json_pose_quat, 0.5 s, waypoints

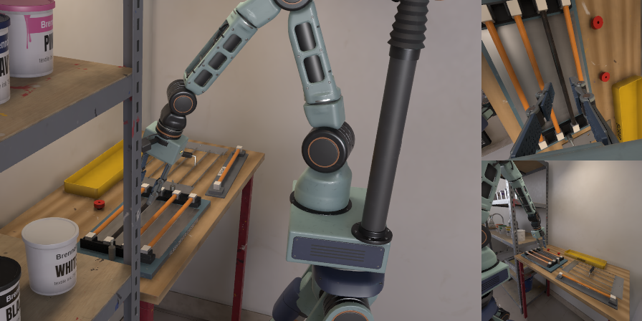R 469 -25 94, 32 -6 -95, 93 -17 32, 32. Base. Camera 124 1335 795, 7 -92 -39, -99 -11 7
{"arm": {"position": [0.469, -0.025, 0.094], "rotation": [0.128, 0.758, 0.631, 0.103], "gripper": 0.032}, "base": [0.000, 0.000, 0.000]}

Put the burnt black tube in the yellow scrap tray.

{"arm": {"position": [0.485, -0.032, 0.038], "rotation": [0.125, 0.759, 0.630, 0.104]}}
